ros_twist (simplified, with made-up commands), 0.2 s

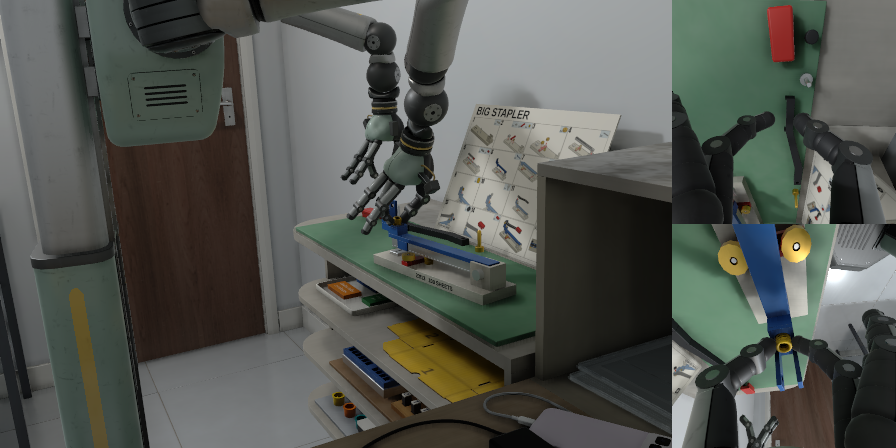R 454 56 884, -13 35 -93, -98 -20 6, 13, tips 0 -16 144, 23 80 145, 0 14 147, -23 88 141. L 539 356 905, -1 0 -100, 99 11 -1, 18, tips 0 19 145, 23 -99 133, 0 -17 146, -23 -95 135. Base. Camera 30 -1125 1203, 24 94 -25, 96 -26 -6

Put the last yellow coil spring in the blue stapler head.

right_twist: {linear: {x: 0.000, y: 0.000, z: 0.000}, angular: {x: 0.00, y: 0.00, z: 0.00}}
right_gripper: {position: 0.014}
right_thumb: {thumb_x: 0.000, thumb_y: 0.000, thumb_z: 0.000}
right_index: {index_x: 0.000, index_y: 0.000, index_z: 0.000}
right_middle: {middle_x: 0.000, middle_y: 0.008, middle_z: 0.001}
right_ring: {ring_x: 0.000, ring_y: 0.000, ring_z: 0.000}
left_twist: {linear: {x: 0.098, y: 0.065, z: -0.074}, angular: {x: 0.00, y: 0.06, z: -0.65}}
left_gripper: {position: 0.018}
left_thumb: {thumb_x: 0.000, thumb_y: 0.000, thumb_z: 0.000}
left_index: {index_x: 0.000, index_y: 0.000, index_z: 0.000}
left_middle: {middle_x: 0.000, middle_y: 0.000, middle_z: 0.000}
left_ring: {ring_x: 0.000, ring_y: 0.000, ring_z: 0.000}
cmd_vel: {linear: {x: 0.000, y: 0.000}, angular: {z: 0.00}}
